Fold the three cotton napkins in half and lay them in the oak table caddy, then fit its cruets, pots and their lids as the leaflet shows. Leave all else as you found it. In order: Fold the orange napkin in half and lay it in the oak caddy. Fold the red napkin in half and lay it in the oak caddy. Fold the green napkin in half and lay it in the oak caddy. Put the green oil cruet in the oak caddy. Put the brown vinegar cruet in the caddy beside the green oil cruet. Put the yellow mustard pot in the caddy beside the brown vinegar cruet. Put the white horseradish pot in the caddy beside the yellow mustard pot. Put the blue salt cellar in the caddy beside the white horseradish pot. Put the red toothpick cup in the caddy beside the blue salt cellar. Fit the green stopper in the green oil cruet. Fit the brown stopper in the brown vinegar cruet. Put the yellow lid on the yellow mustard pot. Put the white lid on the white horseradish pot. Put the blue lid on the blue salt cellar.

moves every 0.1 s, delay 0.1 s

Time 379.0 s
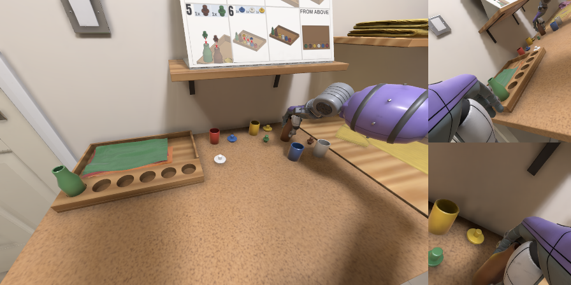C536 R574579383500598517498483598039t515517624i524571625m506571625r490540566e609532284 L386568265516594531457534417051t515486624i521420625m504420625r487419622e390531163 E483536

Rt500506499i500498499m500499499
Rt501515498i499496499m500496499r500500498
Rt501521496i499493498m499492497r500500497
Rt501515497i499493498m500493498
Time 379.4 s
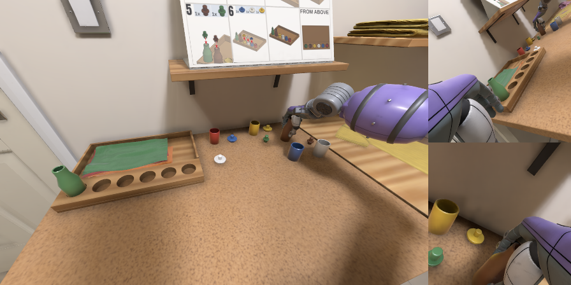C536 R574580383500599517498483598036t515519624i524570625m506570625r490540565e609532284 L386568265516594531457534417051t515486624i521420625m504420625r487419622e390531163 E483536

Rt501515497i499491498m500491497r500500497
Rt501515497r500500497
Rt501516497i499491498
Rt501517497r500500497
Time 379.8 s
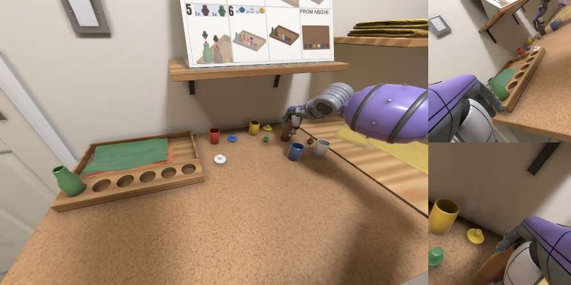C536 R574579383500599517498483598035t515520624i524569625m506570625r490540561e609532284 L386568265516594531457534417051t515486624i521420625m504420625r487419622e390531163 E483536

R500499500i499491498
R500496499t501518496r500501497
R500492498
R499488496t501519496m499491497r500501498
R495486492i499490498r500501499
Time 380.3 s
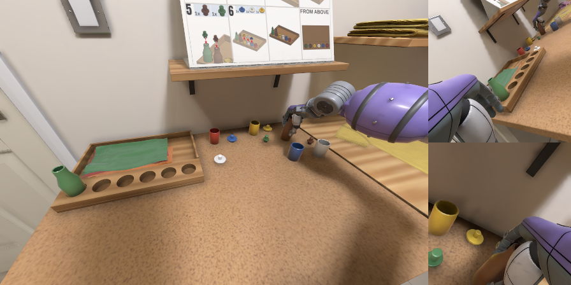C536 R574578382500599517498483598035t515520624i524569625m506570625r490541558e609532283 L386568265516594531457534417051t515486624i521420625m504420625r487419622e390531163 E483536

R486487484500498500500t502521495m500490497r500501499
R477489477500496500500t502522495i498489497r500501499
R470490473500494500500r500501499
R467492472499494500500
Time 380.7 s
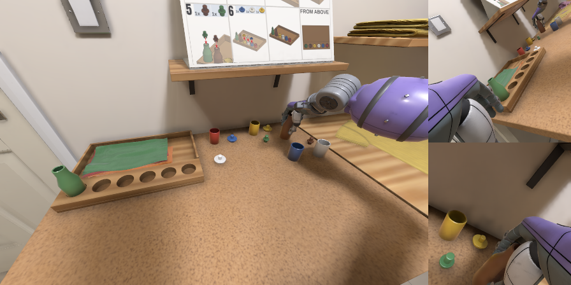C536 R568573376499598518496482598035t515520624i524569625m506569625r490542556e611531280 L386568265516594531457534417051t515486624i521420625m504420625r487419622e390531163 E483536

R468493474499495500500
R468494476500495500500e501494500
R468494476500495500500e499495501
R469495476499495500500e498497503
